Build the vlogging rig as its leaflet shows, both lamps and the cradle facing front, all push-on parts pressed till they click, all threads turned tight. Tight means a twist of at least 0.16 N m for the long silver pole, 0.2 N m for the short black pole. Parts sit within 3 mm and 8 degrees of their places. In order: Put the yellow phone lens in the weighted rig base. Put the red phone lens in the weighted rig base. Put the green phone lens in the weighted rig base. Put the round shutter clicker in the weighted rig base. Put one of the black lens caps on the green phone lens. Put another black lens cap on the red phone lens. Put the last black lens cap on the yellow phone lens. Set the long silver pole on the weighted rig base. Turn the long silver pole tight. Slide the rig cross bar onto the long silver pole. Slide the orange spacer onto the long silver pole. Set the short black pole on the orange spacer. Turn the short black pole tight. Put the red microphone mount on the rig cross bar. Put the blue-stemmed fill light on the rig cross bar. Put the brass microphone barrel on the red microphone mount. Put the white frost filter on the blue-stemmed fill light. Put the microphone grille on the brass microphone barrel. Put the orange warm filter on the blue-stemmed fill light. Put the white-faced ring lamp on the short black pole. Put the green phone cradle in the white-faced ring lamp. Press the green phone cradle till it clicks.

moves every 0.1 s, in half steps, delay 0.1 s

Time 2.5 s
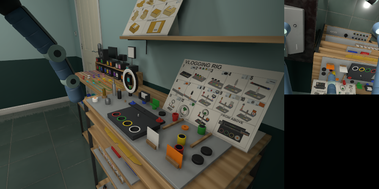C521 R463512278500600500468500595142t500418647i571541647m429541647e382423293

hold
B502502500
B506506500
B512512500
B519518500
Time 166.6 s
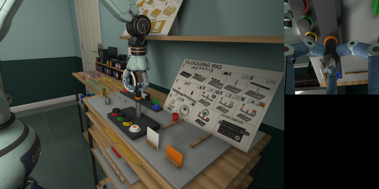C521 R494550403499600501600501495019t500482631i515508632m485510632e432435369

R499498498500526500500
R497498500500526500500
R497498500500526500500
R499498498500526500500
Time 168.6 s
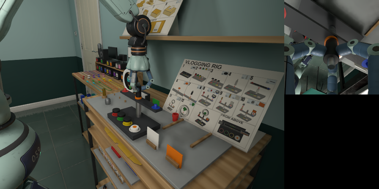C521 R494550403499600501562501422019t500482632i516508632m486510632e432435369

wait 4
Rt500511492i482492487m515488488
R498498501t500501499i498499499m502499499
Rt500498500i501501500m499501500
Rt500496500i503502500m497502500
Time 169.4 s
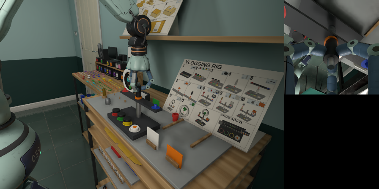C521 R494550403499600501564501423020t500481632i516508633m485510632e432435369

Rt500492501i507504500m493503500
Rt500493500i507505499m492503500
Ri505504500
Rt500499500i502502500m497500500
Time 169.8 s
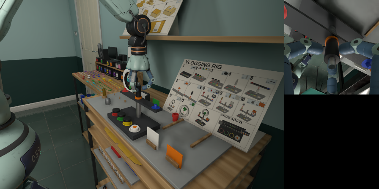C521 R494550403499600501564501423035t500474632i522512632m479513632e432435369

R502498499
R502488499
R500476500
R497466500
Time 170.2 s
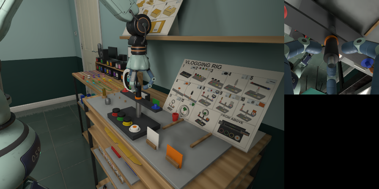C521 R494548403499600501564501423038t500474632i523514632m477513632e431435368

R500462500
R500476500
hold
R500500500
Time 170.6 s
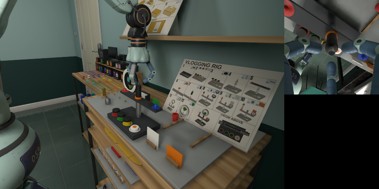C521 R494542403499600501564501423037t500474632i523514632m477513632e429433367

hold
Rt500500501m500500501
Rt500493506i506503506m495503506
Rt500478513i520512514m480512514
Rt500457515i533519515m468519515
Rt500455508i538522509m462522509
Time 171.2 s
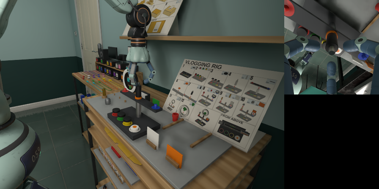C521 R494542403499600501564501423063t500460642i534520642m466520643e429433367

Rt500467501i531517501m469518501
Rt500483498i518510498
hold
hold
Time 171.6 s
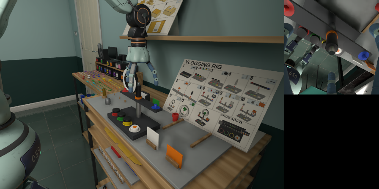C521 R494542403499600501564501423142t500419647i570540647m430540647e429433367

R506498501t500505500i495497500m505497500
R512498503t500513500i490494500m510494500
R518496504i490495500
R521496504t500509499i491495499m509495499
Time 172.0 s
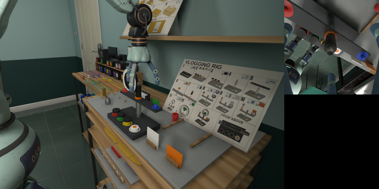C521 R495541404499600501564501423131t500427647i564536647m437537647e430434368

R524496504t500506499i491495499m509495499
R529496505t500505500i491495500m509495500
R538494506t500505500i490494500m510494500
R542494508502498499500t500507500i489494500m511494500
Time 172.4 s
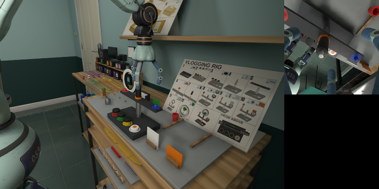C521 R501540405499600501564501423109t500435647i553531647m447531647e435437369

R543498507t500508500i490494500m510494500
R541506504500496497500t500508500i490494500m510494500
R531522501t500508500i490494500m510494500
R519534498500496497500t500508500i490494500m510494500
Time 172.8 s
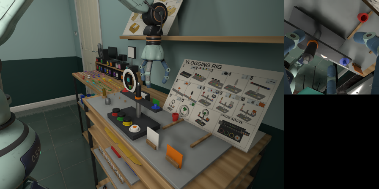C521 R510541406500600502566501425085t500444647i541524647m459524647e440441371

R515540496500496497500t500509500i490494500m511494500
R514542495500496497500t500510500i489494500m511494500
R516542495t500512500i495497500m505497500
R521540494t500512500i495497500m505497500
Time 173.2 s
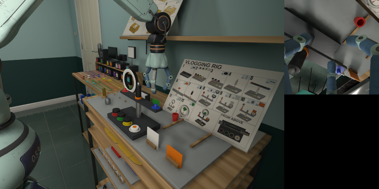C521 R514550405501600502568500427059t500455647i529517647m471517647e445445372

R524540494t500512500
R525538496t500504499i492496498m508496498
R527534499t500515495i479488491m521488491
R529532498t500505499i495497498m505497498
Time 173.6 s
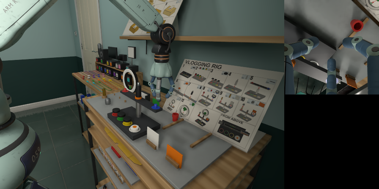C521 R519558404501600502568500427042t500467646i523514646m477514646e451452373

R532532498t500514496i488493494m512493494
R532530498t500496503i512507505m488507505
R530528500t500495502
R527524499
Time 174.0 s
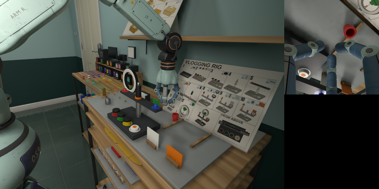C521 R526565404501600502568500427027t500476645i517510644m483510644e456459374

R524522499
R523518500i502501500
R520514500
R516512501
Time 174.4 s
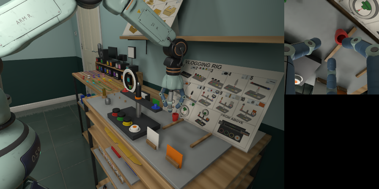C521 R531570404501600502568500427043t500470646i525515647m475515647e460465375

R513508500
R512508499
R510508500
R508506501
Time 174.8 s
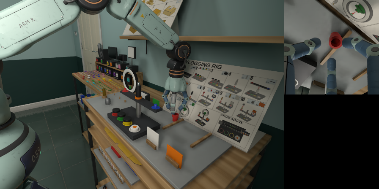C521 R534572404501600502568500427043t500470646i526515646m475515647e462468375

R507506499
R507506499
hold
hold
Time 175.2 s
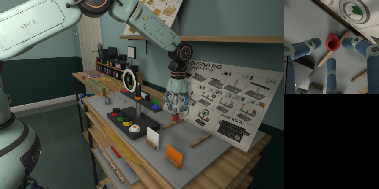C521 R536573404502600502568500427043t500470646i526515646m475515647e463469375

hold
R500514500498498501500
R502528499497498502500t500504500i496498500m505497500
R501532502497500502500
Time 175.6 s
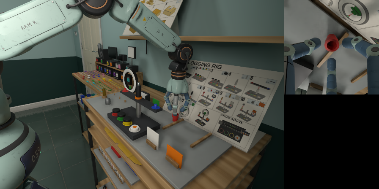C521 R536575404501600501569500427043t500470646i526515646m475515647e464472376

R501522502t500504500i496498500
R500512500t500504500i496497500m505497500
Rt500504500i496497500m505497500
Rt500504500i496497500m505497500
